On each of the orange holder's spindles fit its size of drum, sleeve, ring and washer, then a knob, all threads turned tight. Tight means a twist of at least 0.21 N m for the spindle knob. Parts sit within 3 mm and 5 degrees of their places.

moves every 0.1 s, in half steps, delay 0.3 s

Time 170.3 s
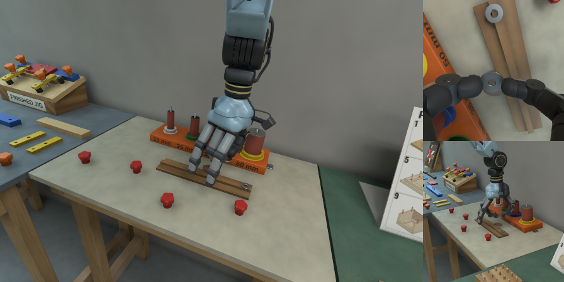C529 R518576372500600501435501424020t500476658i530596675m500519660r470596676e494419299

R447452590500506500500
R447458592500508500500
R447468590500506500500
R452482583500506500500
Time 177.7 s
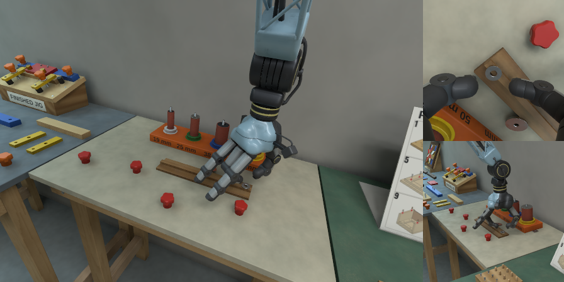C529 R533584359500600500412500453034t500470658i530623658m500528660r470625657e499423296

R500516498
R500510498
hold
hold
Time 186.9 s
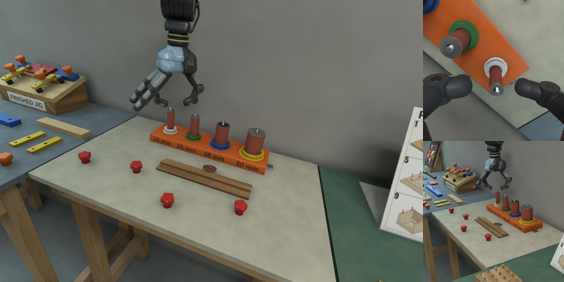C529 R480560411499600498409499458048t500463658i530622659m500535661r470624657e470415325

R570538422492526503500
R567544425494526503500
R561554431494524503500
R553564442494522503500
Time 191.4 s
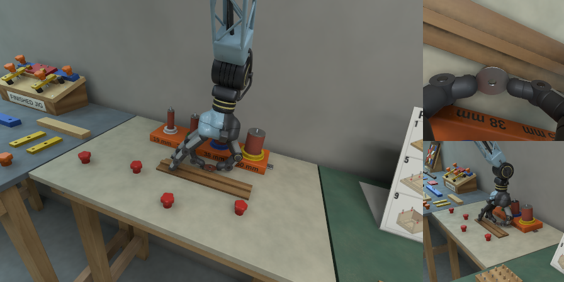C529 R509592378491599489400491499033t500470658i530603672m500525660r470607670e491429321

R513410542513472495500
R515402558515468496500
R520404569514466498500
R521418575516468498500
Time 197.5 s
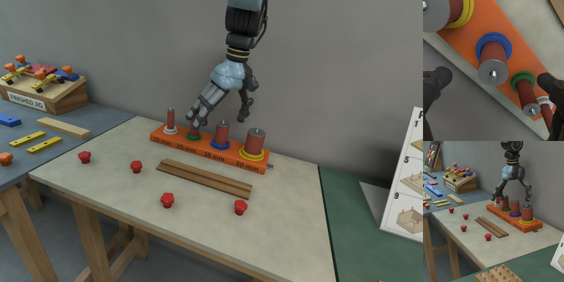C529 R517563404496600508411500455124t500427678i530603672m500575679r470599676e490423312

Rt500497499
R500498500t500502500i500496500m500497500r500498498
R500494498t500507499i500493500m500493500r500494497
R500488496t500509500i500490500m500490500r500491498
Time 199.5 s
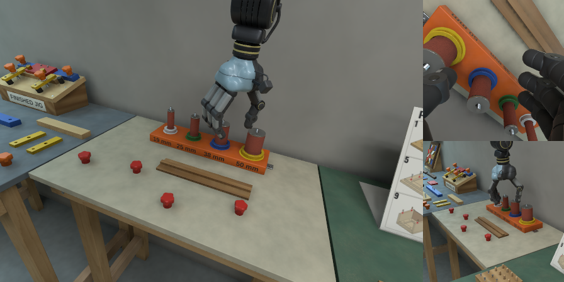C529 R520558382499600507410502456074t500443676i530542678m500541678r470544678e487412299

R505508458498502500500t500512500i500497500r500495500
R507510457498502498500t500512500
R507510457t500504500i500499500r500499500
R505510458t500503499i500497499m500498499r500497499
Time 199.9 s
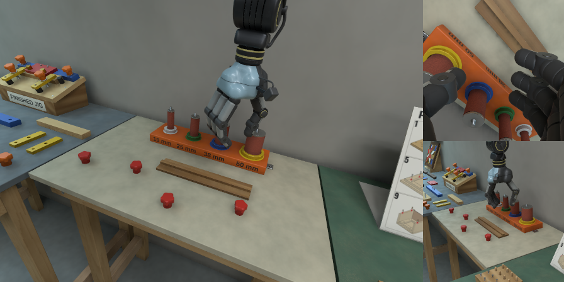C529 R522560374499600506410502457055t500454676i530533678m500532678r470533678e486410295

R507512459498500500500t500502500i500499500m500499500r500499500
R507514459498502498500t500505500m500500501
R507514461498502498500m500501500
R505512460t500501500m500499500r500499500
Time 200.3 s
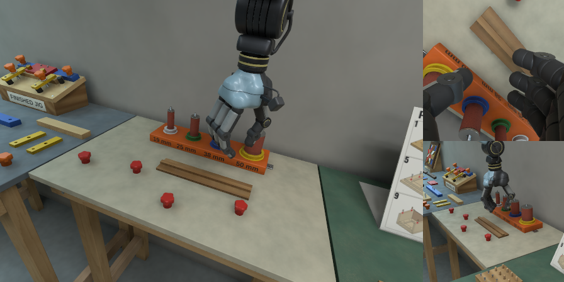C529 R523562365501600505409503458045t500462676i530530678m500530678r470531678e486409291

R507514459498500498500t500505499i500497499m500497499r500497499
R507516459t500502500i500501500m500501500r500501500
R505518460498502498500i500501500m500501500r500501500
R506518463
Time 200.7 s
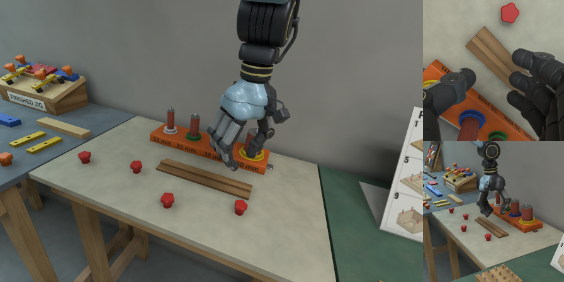C529 R525565357502600505409503458041t500465676i530530678m500530678r470530678e486408288

R506520463
R504520464498500500500
R504522466
R503522472498502498500
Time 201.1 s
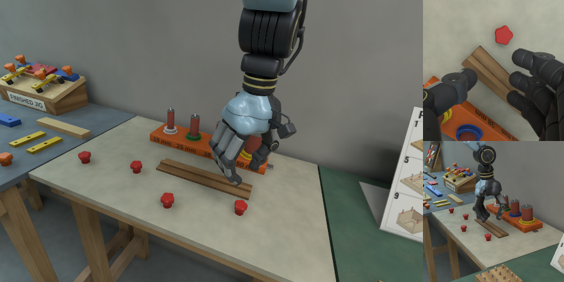C529 R526568349503600504409504459040t500467676i530530678m500530678r470530678e486408286

R503522476
R502518482
R504516486
R503516492
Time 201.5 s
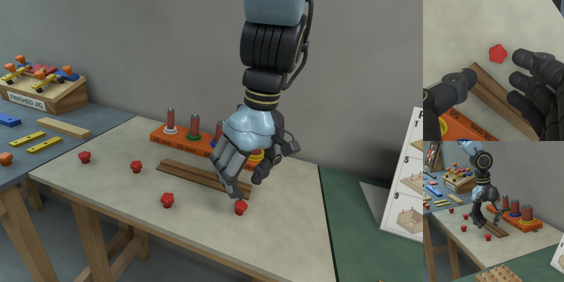C529 R527573343504600503409505460040t500467676i530531678m500530678r470530678e487409285

R500514496
R498510500
hold
R500500500
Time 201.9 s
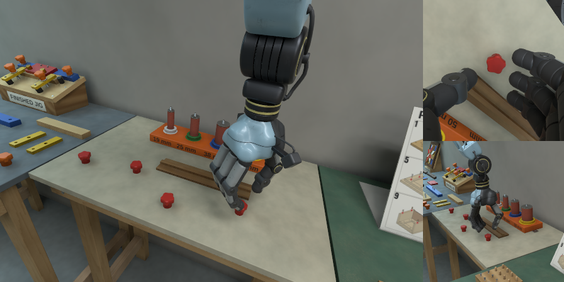C529 R528576340504600503409505460040t500467676i530531678m500530678r470530678e489410285

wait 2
R500518500498500498500
R498534500
R498526500
R500502500
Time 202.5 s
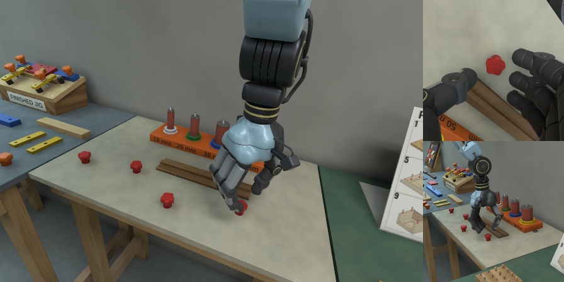C529 R528577340504600503409505460040t500467676i530531678m500530678r470530678e489411286

R500506498
R500524500
R500534500
R500526500
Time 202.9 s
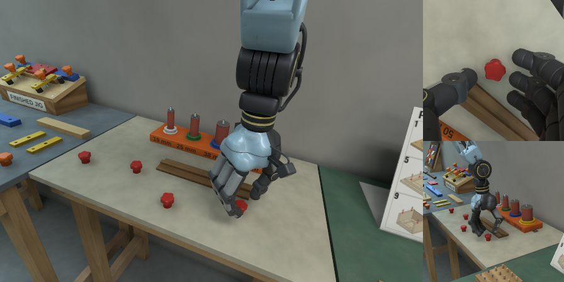C529 R528581340505600502409505460040t500467676i530531678m500530678r470530678e491413289

hold
R500504500
hold
Rt500502500i500499500m500499500r500499500
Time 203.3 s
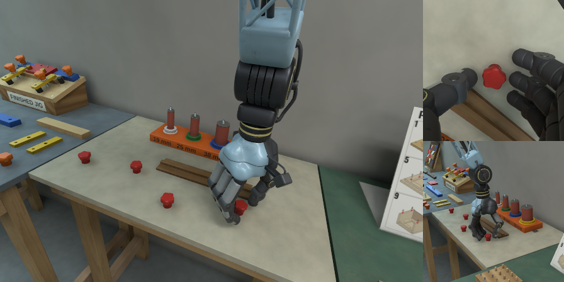C529 R527587340505600502409505460040t500467676i530531678m500530678r470530678e493416292

R500500500t500505500i500495500m500495500r500495500
Rt500508500i500492500m500492500r500492500
Rt500510500i500489500m500490500r500490500
Rt500503499i500499500m500499500r500499500
Rt500505498i500499499m500498499r500499499
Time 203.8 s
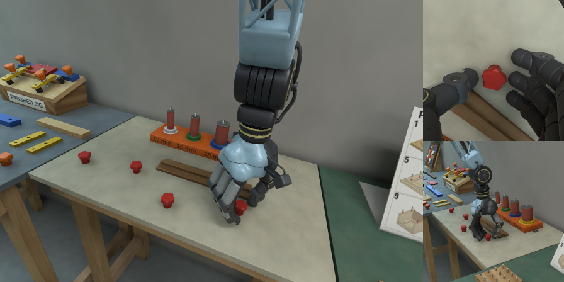C529 R528587340505600502409505460035t500470676i530528678m500528678r470528678e493416292

Rt500506497i500500499m500497498r500500499
Rt500506498
Ri500498500m500495499r500498500
Rm500494499
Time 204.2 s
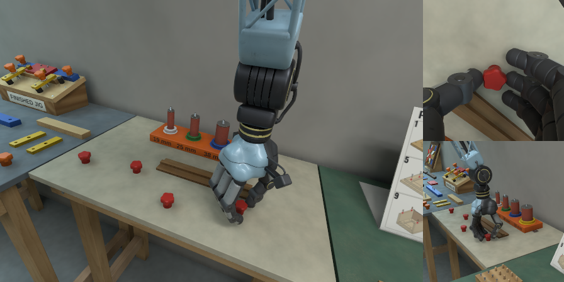C529 R528587340505600502409505460026t500475675i530523677m500525678r470523677e493416292

hold
Ri500499500r500499500
R500494500m500493498
R500484500r500499500
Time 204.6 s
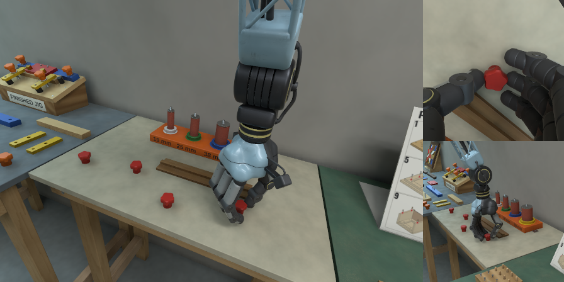C529 R528587340505600502409505460025t500477674i530521677m500525678r470521677e493416292

R501470506500494500500
R504454519500486502500
R509440541500478502500
R517434562498470502500
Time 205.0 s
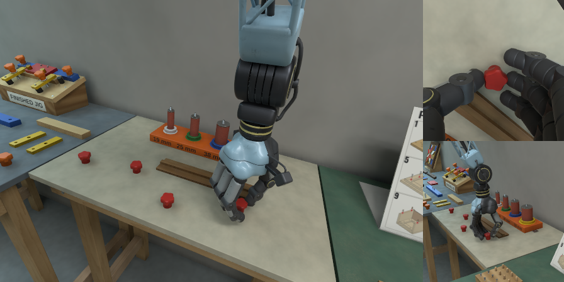C529 R528585340505600502409505460025t500477674i530521677m500525678r470520677e493415291

R521434581498466502500m500492498
R525438592498464504500t500504500
R525444594500464504500
R525448596500464502500i500499500
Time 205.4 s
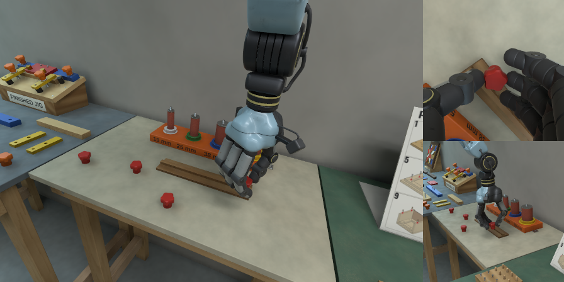C529 R530573349504600502417504444025t500477674i530521677m500525678r470520677e491412287

R526452600500464502500t500505499r500499500
R526456602498464502500i500498500m500492498e536544522
R528462600498464502500e548558518
R527466596498466500500e554568517
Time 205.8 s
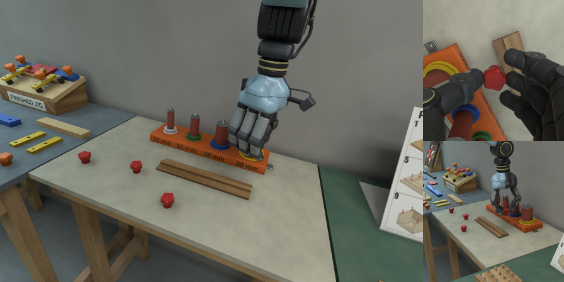C529 R535562368502600501433502425025t500477676i530520677m500525678r470520677e494416288

R522476583500472500500e544560523
R517492562500478500500e527546525
R510502537500486500500e516530520
R502502516
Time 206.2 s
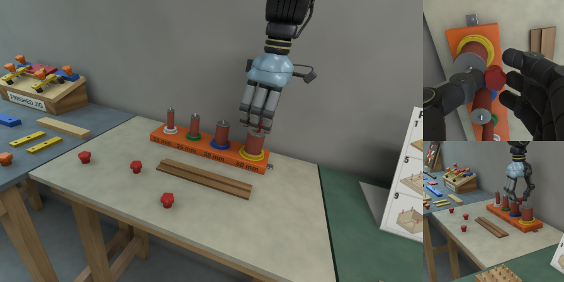C529 R540554388500600500454500411025t500477676i530519677m500525678r470519677e503427293

hold
hold
R500500500
hold
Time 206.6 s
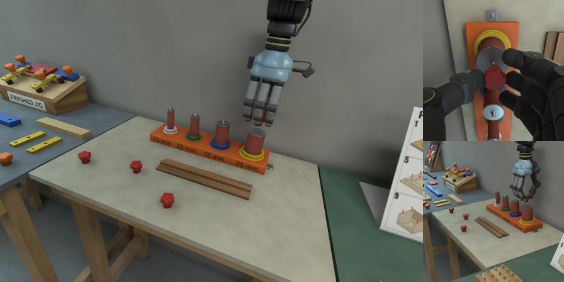C529 R542553395500600499461499408025t500477676i530519677m500525678r470519677e507434297

R504506502
R505514505
R503518504
R500516502
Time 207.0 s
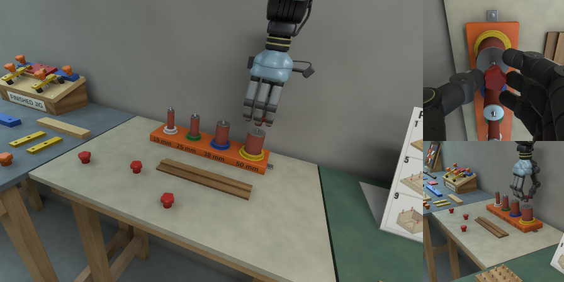C529 R542554395500600500461500408025t500477676i530519677m500525678r470519677e507434297

R498512500
R500510500
R500510500
R500508500
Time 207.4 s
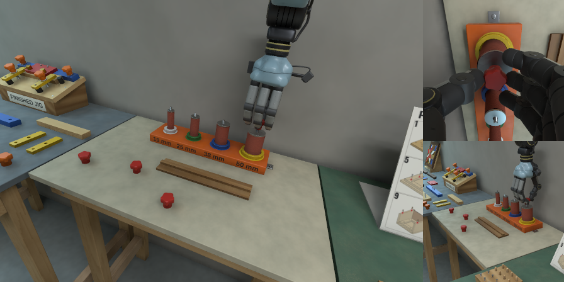C529 R543557396500600500461500408025t500477676i530519677m500525678r470519677e508436298

Rt500505499m500490497r500499500
hold
hold
R500502500500538498500t500508497i500498499m500489496r500498499
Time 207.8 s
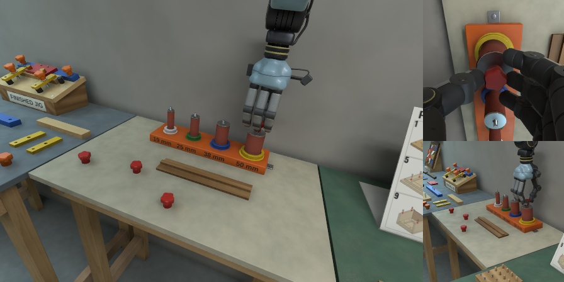C529 R543558396500600500461500408024t500477675i530519677m500525678r470519677e508436299

R500502500502576498500t500509497m500488496
R500502500502598500500i500497499r500498499
R500502500502600500500
R498502500500600500500
R498500500500600500500
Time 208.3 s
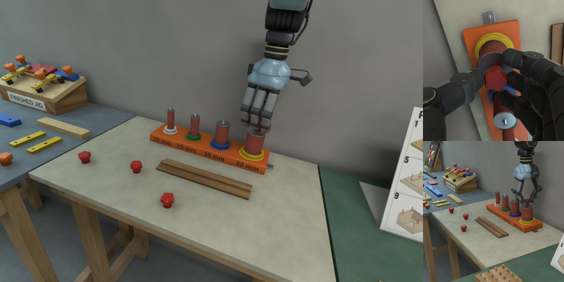C529 R543558396501600500447500415024t500478675i530518677m500525678r470518677e506434300

R498500500500600500500e473482525
R498500502500600500500
R498500502500602498500
R496500502502602498500
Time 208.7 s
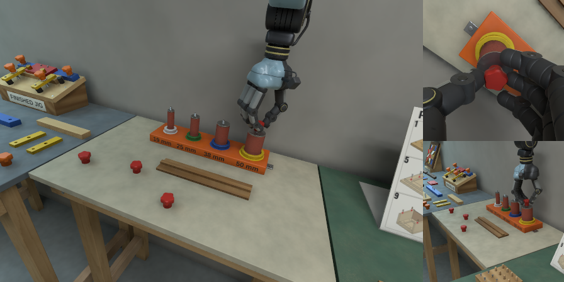C529 R543559395500600500403500478024t500478675i530516676m500525678r470517676e500429306

R496500503502602498500
R498500504502604500500
R498500504500604500500
R498498504502604500500
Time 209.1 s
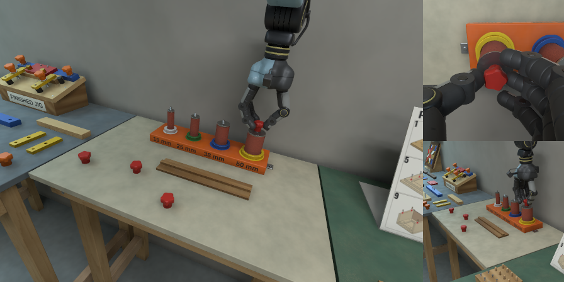C529 R543559395501600500412500547024t500478675i530516676m500525678r470517676e494425311

R499498506502602500500
R499498506502602500500
R499498506500602500500
R499498506502604500500e472496529
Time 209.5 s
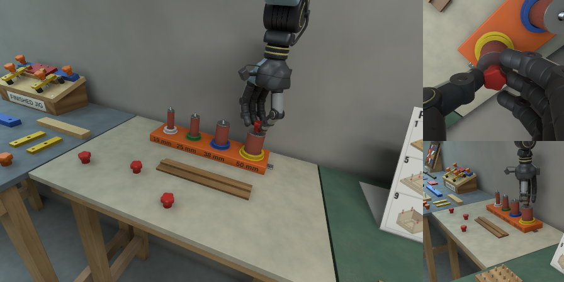C529 R543559395501600500465500594024t500477676i530516676m500524678r470517676e487423317

R501498506502604500500
R502498504502604498500t500511497m500490497
R502498504500602498500
R502498504502602500500
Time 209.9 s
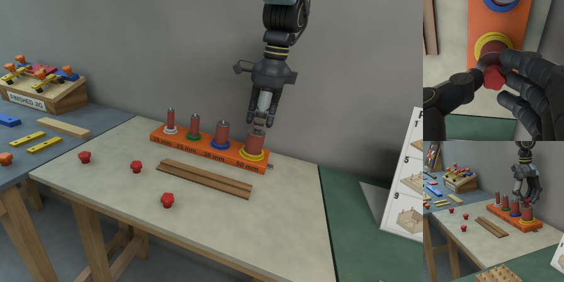C529 R543559395500600500535500594024t500476676i530516676m500523678r470517676e481422324

R502498504502604500500
R502498504502602500500t500510497m500490497
R502498504500572498500t500504499m500496499
Rt500499500m500500499
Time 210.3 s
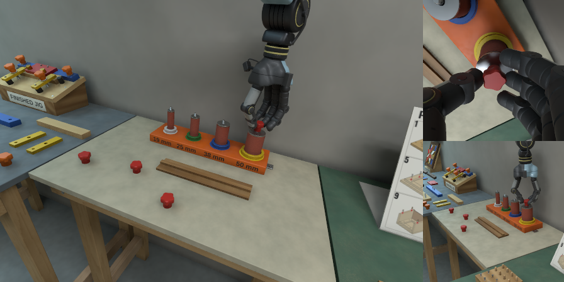C529 R542559395500600500588500547024t500477676i530516676m500524678r470517676e474421330

Ri500501500m500501500r500501500
R502498502500494500500t500499500
R502500502500466500500i500502500m500501500r500502500
R502500500500430500500t500499500i500503500m500502500r500503500
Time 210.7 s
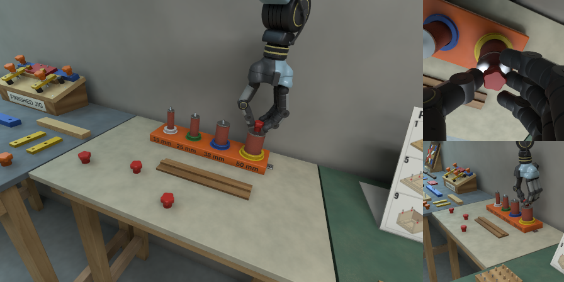C529 R542559395500600500600500498025t500476676i530516676m500524678r470517676e470422335

R502500498498404500500t500494500i500508501m500506500r500507501
R500500498498398500500t500493499i500509501m500504500r500508501
R500500500500398500500i500508502m500502500r500508502
R500500500500398500500t500498499i500505501e537500462
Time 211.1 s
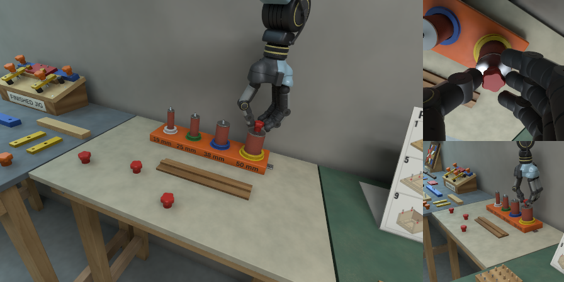C529 R543559396500600500598500521028t500474676i530517676m500526678r470518676e472421333

R500500498500398500500i500503501m500499500
R500500498498398500500t500501500i500502500
R498500500498398500500r500501500
R498500500500398500500
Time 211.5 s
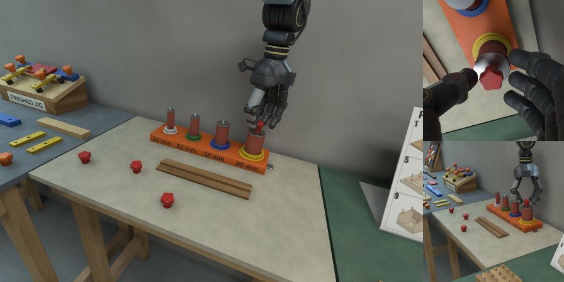C529 R543559395501600500560499580038t500468676i530526678m500529678r470527678e478421326

R500502498500398500500
R502502498498398500500
R500500502498398500500
R500500502500398502500
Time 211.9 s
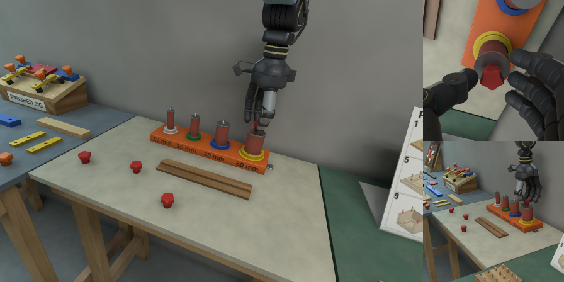C529 R543559395501600500501500600037t500469676i530528678m500529678r470528678e484422320

R500500498500398502500e537516464
R500502498500398500500
R498500500498398500500
R498500500498398500500
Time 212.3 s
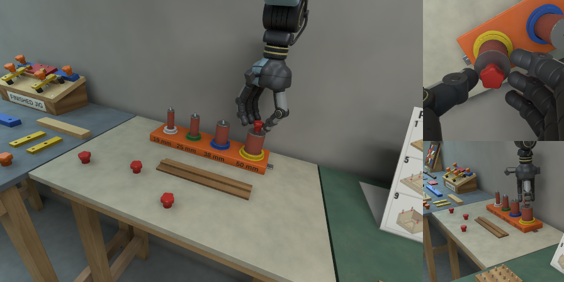C529 R543559396501600500429500570037t500469676i530528678m500529678r470528678e491424314

R500500500500398500500
R500502498500400500500e536524466
R500500500500400500500
R500502500500402500500t500501500i500499500m500498500r500498500
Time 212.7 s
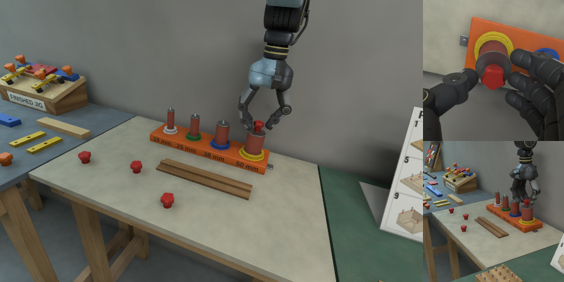C529 R543559395501600500400501506037t500469676i530528678m500529678r470528678e497428308

R500500500498402500500t500505500i500496500m500495500r500495500
R498500500498402500500t500508500m500495500
R498500500500422502500t500504500i500496500m500495500r500495500
R500502500500460502500t500504500i500496500m500499500r500495500
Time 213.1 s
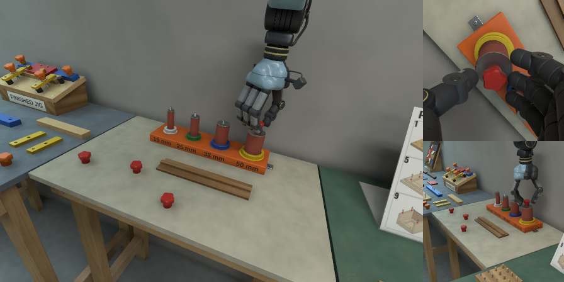C529 R543559395501600500420501440036t500469676i530528678m500528678r470528678e504432302

R500500500t500499500i500496500r500495500
Ri500496500
Rt500502499i500501500m500497499r500500499
R500500500500506500500t500507498i500499499m500494498r500499499
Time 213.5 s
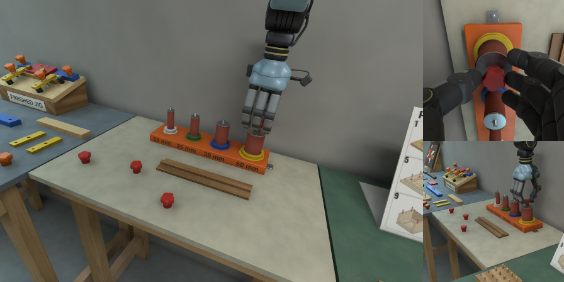C529 R543559395500600500461500408027t500474676i530524678m500524679r470522678e508436298

R498500500500538500500t500512497i500497499m500492498r500497499
R498500498500574498500t500511497r500496499
R496500498500596498500t500510497m500492498
R496500498502600500500t500510497i500498499m500491498r500497499e473476521
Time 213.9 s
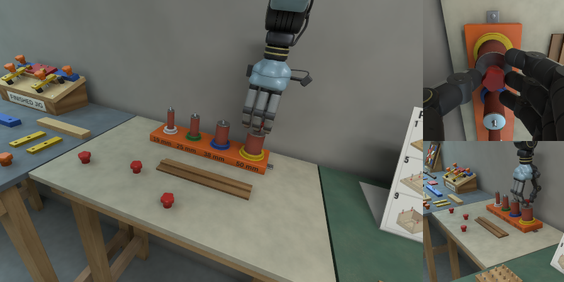C529 R543559395500600500460500408026t500474675i530522678m500524678r470519677e508436298

R498500500502600500500
R498500500502600500500
R496500500500600500500i500499500
R496498500500602500500
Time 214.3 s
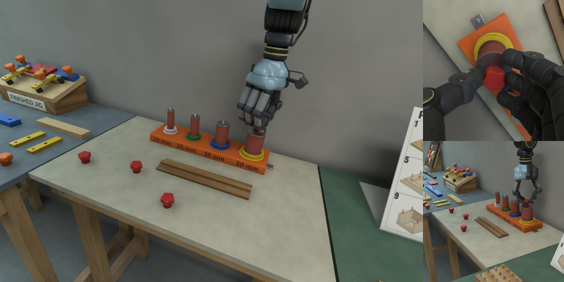C529 R543559395501600500416501445024t500476675i530518677m500524678r470516676e503431303

R498498500500604500500
R498498500500604500500
R496498502500604500500t500511496i500499500m500490497r500499500e470484529
R498498502500604500500
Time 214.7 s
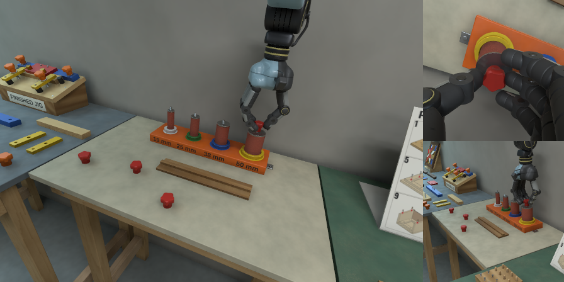C529 R543559395500600500401500512024t500476676i530517676m500524678r470515676e497427308

R498498502502604498500
R498498502502604498500
R498496502500604500500
R498498504500604500500
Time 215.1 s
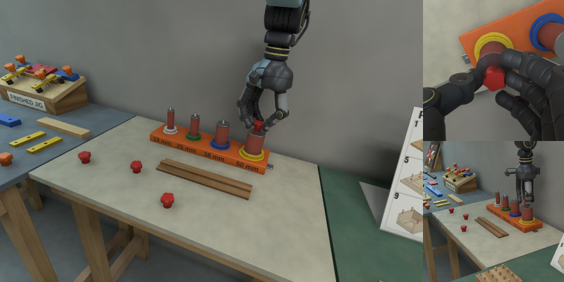C529 R543559395500600500434500575024t500476675i530516676m500524679r470514676e491424314

R498496504500604500500
R500496504502604500500
R500496504502604500500
R500496504500602500500
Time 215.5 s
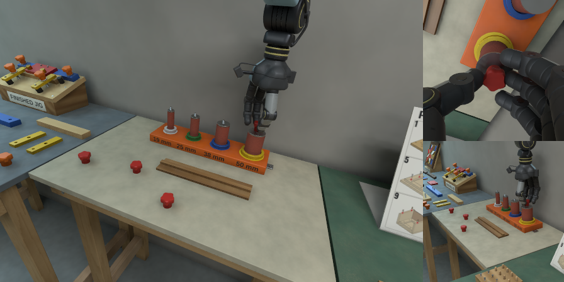C529 R543559395500600500500500600024t500477675i530516676m500524679r470514676e484422320

R500496504500602500500
R500496504500604500500
R500496502500604498500
R502496504500602498500t500510497m500491497e471502527
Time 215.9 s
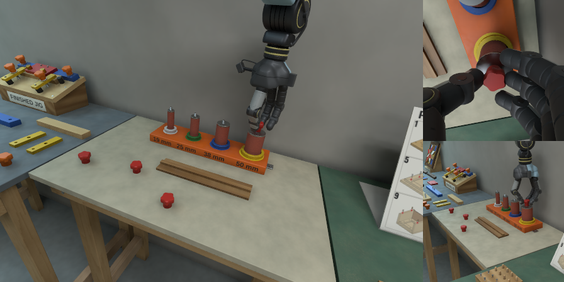C529 R542559395500600500566500575024t500477675i530516676m500524679r470514676e478421327

R502494502500574500500t500504499m500496499
Rt500499500m500499500
R502496502500504500500i500501500m500501500r500501500
R500496502500494498500t500499500
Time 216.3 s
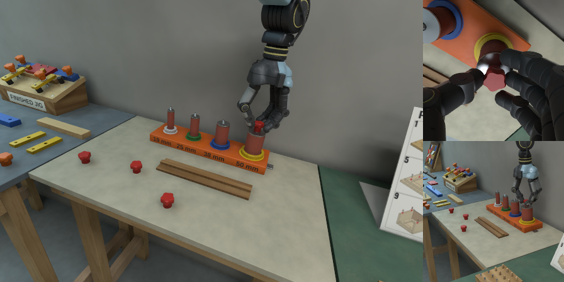C529 R542560395501600500599499513024t500477675i530516676m500524679r470514676e471421333

R500498500500466500500i500502500m500501499r500502500
R500500500500430500500t500499499i500503500m500502499r500503500
R500502498500406500500t500495500i500508501m500505500r500508501
R500502498500398500500t500494500i500509501m500504500r500511501
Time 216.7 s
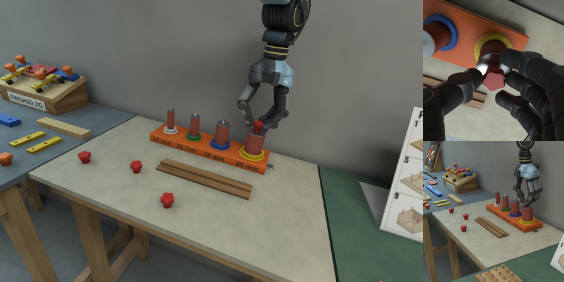C529 R542559395501600500600499499028t500474676i530516676m500525679r470514676e470422334

R500500498498398500500t500494500i500508501m500502500r500510501
R500500500498398500500t500498500i500505501r500507501
R500500500500398500500i500503501r500504501
R500500500500398500500
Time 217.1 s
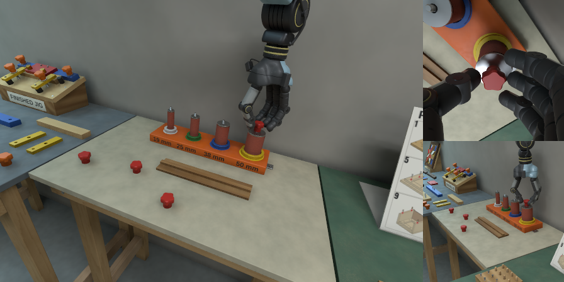C529 R542559395501600500584499554034t500471676i530523677m500529678r470521677e475421329

R500500498500398500500
R498500500498398500500i500501500
R498500500498398500500
R500500500498398500500
